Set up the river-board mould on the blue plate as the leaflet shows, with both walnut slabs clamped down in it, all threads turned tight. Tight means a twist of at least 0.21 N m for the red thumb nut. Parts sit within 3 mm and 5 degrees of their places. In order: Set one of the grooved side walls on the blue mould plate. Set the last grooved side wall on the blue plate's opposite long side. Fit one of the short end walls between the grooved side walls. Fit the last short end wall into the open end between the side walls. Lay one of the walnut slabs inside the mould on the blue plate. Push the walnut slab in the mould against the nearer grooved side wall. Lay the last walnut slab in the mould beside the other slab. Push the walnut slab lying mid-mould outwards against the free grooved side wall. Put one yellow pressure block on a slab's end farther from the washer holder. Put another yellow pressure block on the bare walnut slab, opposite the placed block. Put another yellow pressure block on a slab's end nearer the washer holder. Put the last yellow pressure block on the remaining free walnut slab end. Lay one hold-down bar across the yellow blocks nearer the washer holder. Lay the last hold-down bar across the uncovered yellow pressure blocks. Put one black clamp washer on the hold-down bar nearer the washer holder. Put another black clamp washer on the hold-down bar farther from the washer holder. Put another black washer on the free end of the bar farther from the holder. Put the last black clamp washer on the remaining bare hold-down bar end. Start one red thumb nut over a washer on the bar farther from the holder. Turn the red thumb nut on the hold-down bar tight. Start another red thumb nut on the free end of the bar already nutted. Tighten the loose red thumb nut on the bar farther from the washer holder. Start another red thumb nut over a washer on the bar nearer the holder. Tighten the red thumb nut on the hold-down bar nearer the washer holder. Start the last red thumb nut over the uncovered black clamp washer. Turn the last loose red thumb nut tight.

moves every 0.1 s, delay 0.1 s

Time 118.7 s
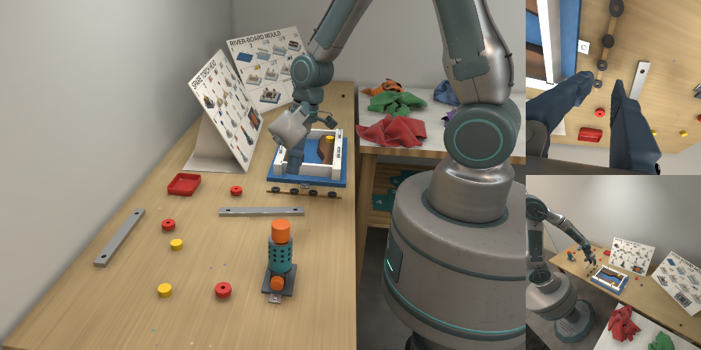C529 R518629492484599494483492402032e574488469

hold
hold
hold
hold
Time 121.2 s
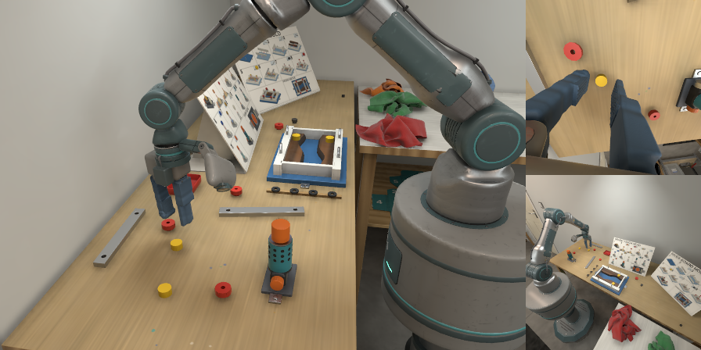C529 R458633442508600496586491450038e532514446

R500500500
R501499501500500500500
hold
hold
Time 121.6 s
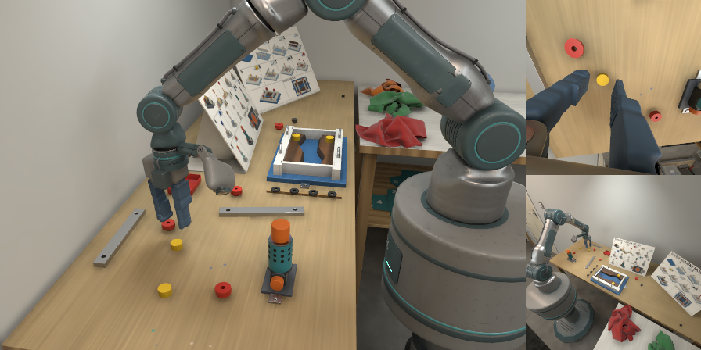C529 R457634441508600496587491451038e530515446

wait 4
R502499501
hold
hold
hold
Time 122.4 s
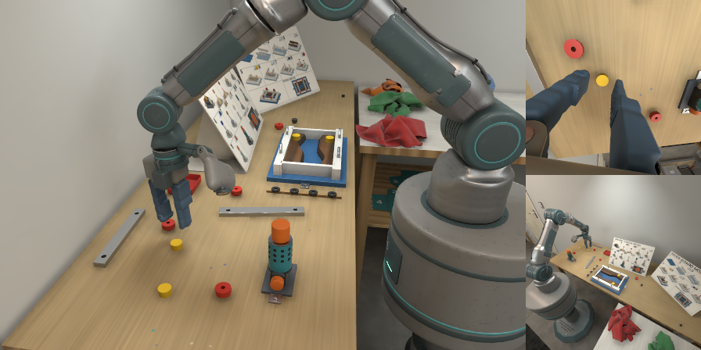C529 R457634442508600496587491451038e530515446

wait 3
R500513499
R500527497
R500531497
R500525499
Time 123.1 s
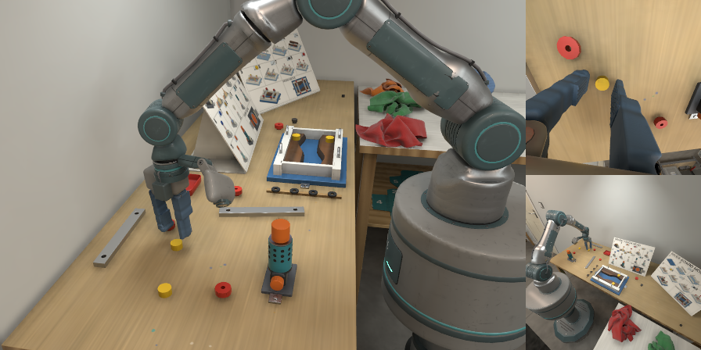C529 R457642441508600496587491451038e528519445

R500516501
R499508502
hold
hold
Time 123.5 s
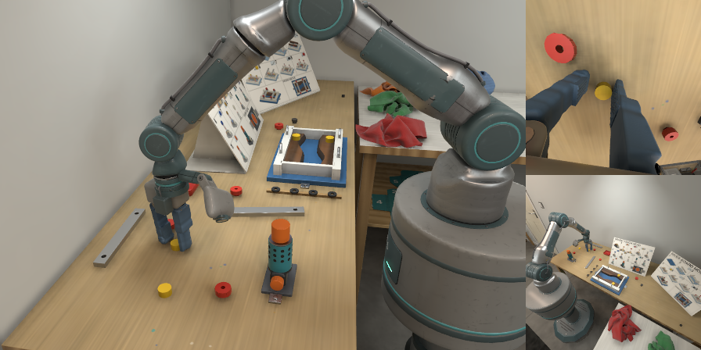C529 R456648441508600496587491451038e524523445

R501498500499500500462
hold
R501499501
hold
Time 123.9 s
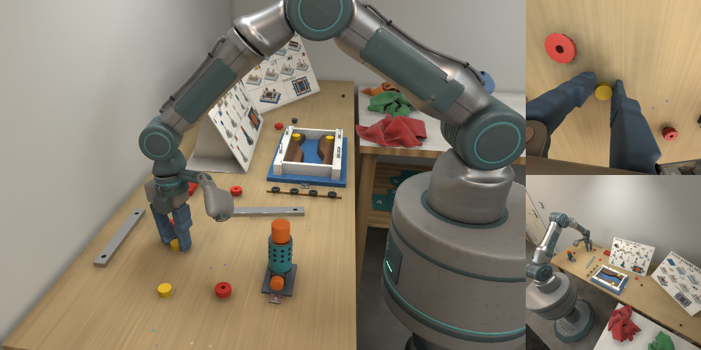C529 R456648441508600495587491451025e524523446

hold
hold
R504491503500501500500
R509484507500503500500
R520484516500507501500
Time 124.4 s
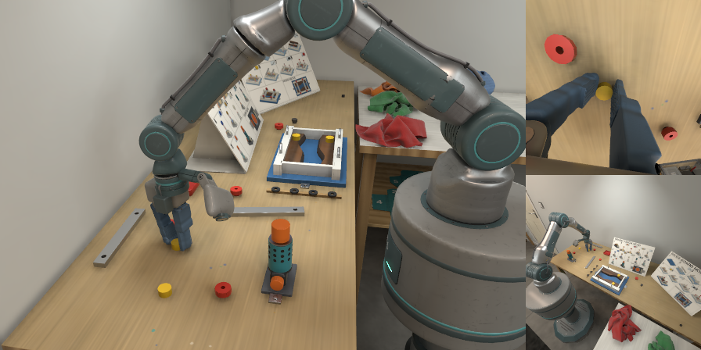C529 R456647442508600495586491450024e525522446

R530488525500511500500
R538490533500514500500
R541490537500516499500
R541489539500516499500
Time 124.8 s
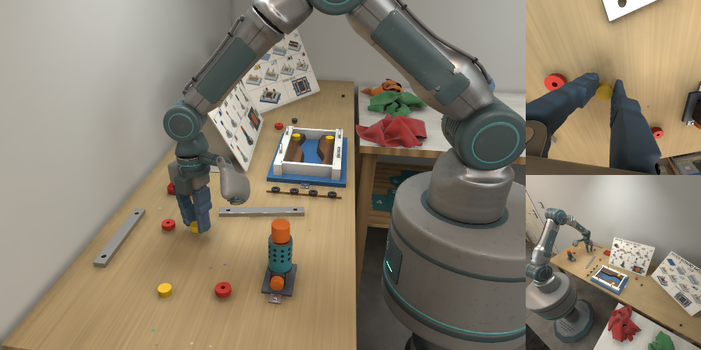C529 R468642452506600494578492438024e533512452

R540489540500516499500
R538489541501517500500
R537489542501517500500
R536489543500517499500
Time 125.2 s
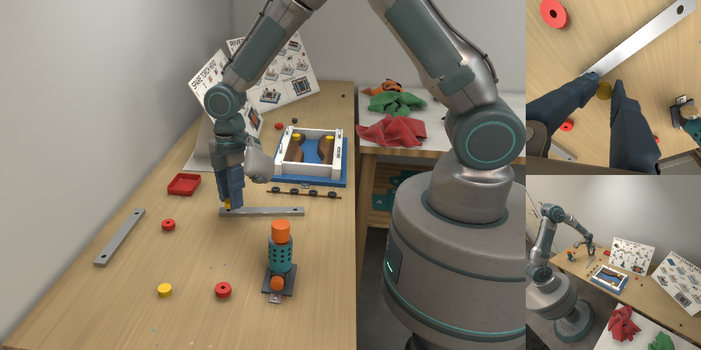C529 R485638469504600492559491420024e545503461

R534489544500517499500
R533489546501517499500
R531489546501518499500
R529489547501518499500
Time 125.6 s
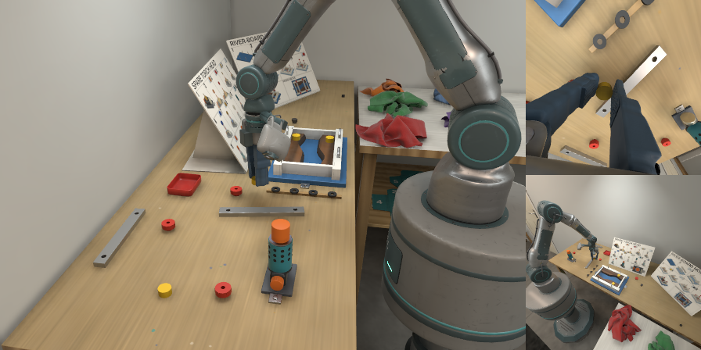C529 R500634488502600491537490407024e555497470

R527489549501518500500
R525489550501518500500
R524489550501518499500
R521489549501517499500
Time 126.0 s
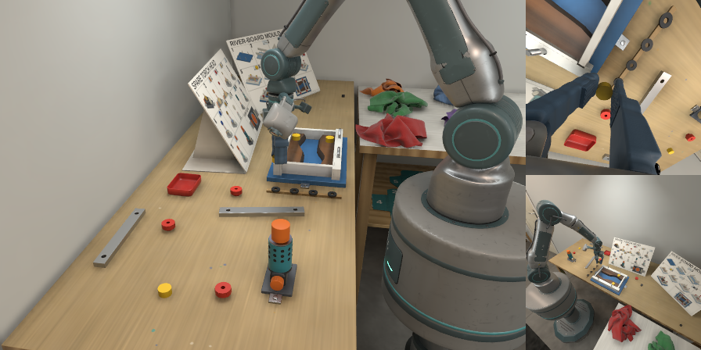C529 R512629510500600490510490401024e564495479

R517491547501516500500
R513499537501513500500
R508508524501509499500
R503516511
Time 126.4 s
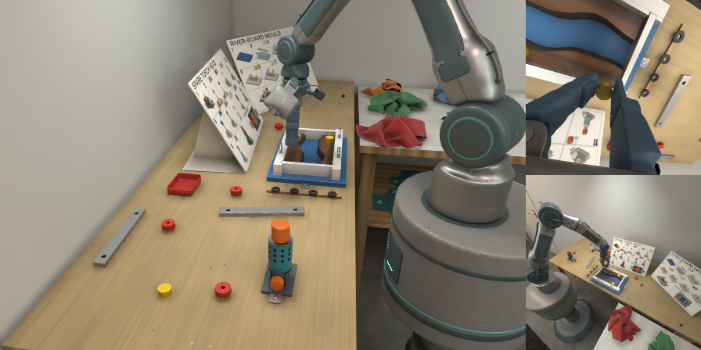C529 R520627529498599490486490402024e569497487

R501519503501501500500
R501513500
hold
R501499499
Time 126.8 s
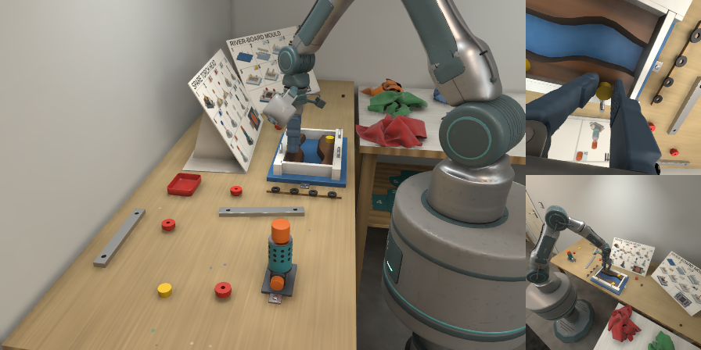C529 R521634533498600491482491402024e566500491

hold
hold
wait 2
R500499497
hold
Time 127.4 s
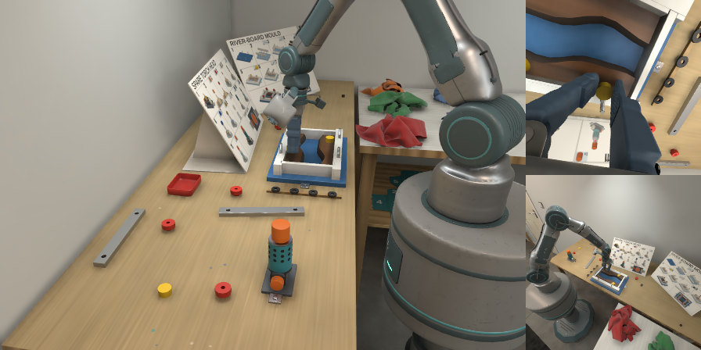C529 R521634533498600491482491402024e566500492

hold
hold
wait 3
R501507498
R500515496
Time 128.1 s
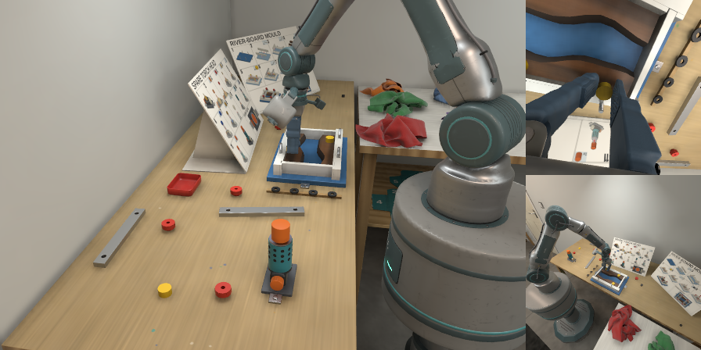C529 R521634532498600491482491402024e566500491

R500513497
R500506499501500500500
hold
R501500499
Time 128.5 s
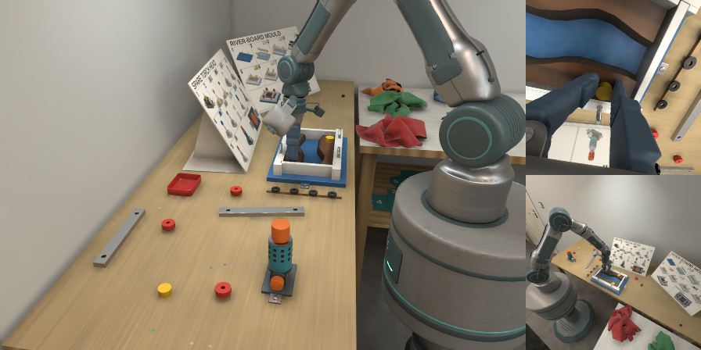C529 R520640532498600492482491402024e564503493

R501499499
hold
R501499499500500500510
R501499499500500500508
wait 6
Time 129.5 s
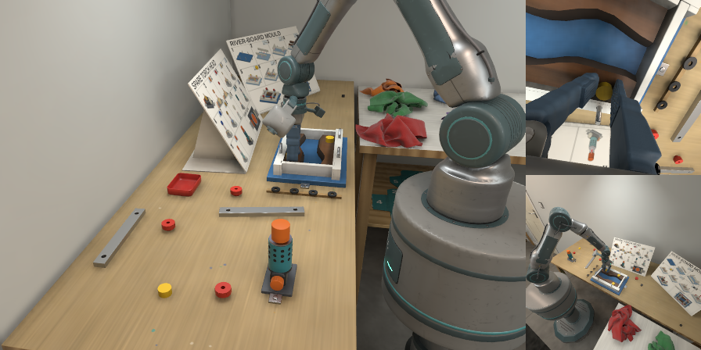C529 R520640532498600492482491402030e564503493

hold
hold
R500488497
R499479494500501500500
R498478486500505500500
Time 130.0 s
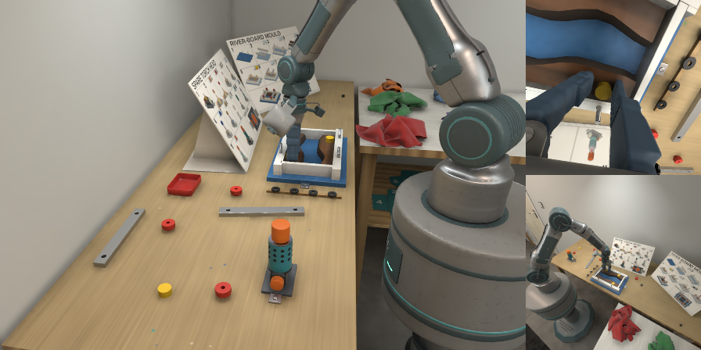C529 R520638531498600492482491402032e564502492

R495483477500511500503
R490490464500517500503
R486496453500522500500
R483499447500525500500
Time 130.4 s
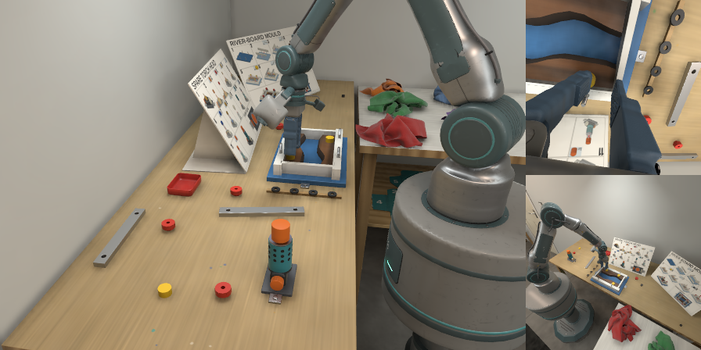C529 R518631522497600492467492406035e567497484

R481499447500526501500
R480499447500526501500
R479498448500526501500
R478499448499526501503
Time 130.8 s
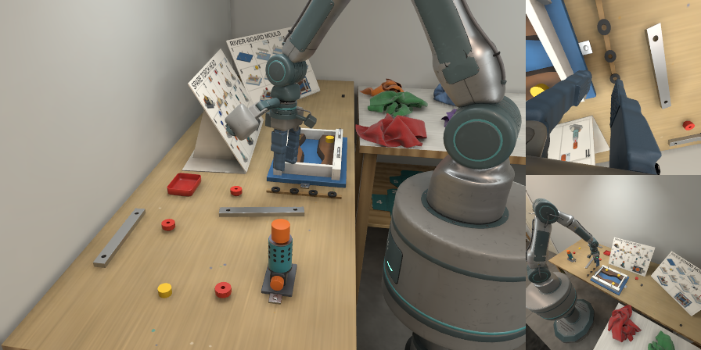C529 R509631499495600495433492426035e564493473

R476499449499525501500
R475499449499525501500
R474499450500525501500
R472499451500525501500
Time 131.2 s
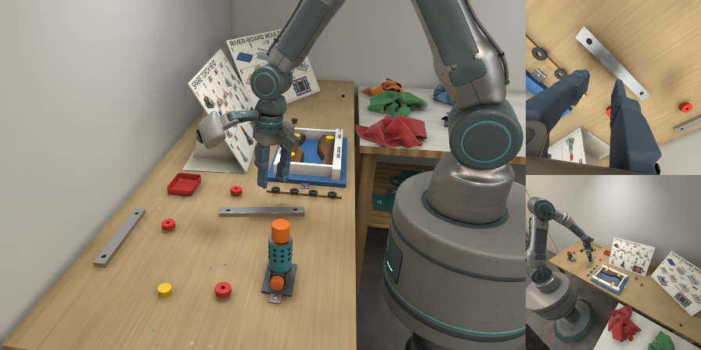C529 R499631477493600497410492457038e560493462

R471499451499525501500
R471499452499525501500
R470499453499524501500
R469499454499524501500
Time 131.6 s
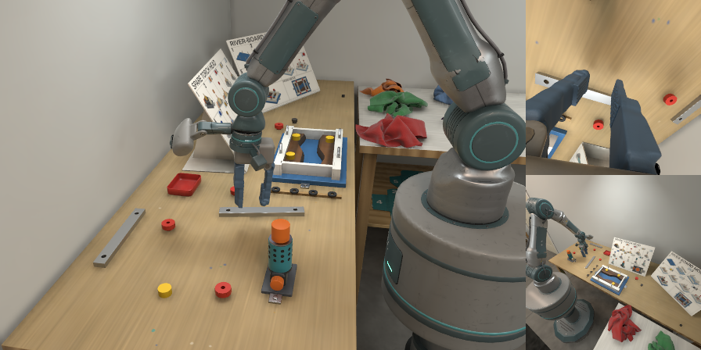C529 R486631456492600500401492493038e554495451

R468499454500524501500
R467499455500524501500
R467499456500524501500
R467499457499524501500
